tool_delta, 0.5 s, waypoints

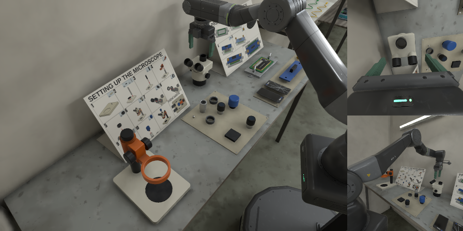R 111 573 990, 0 100 -1, 71 -1 -70, 110. Base. Camera 1564, -2 72 70, 100 3 0

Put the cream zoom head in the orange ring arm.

R512491509500500495500 B500500500
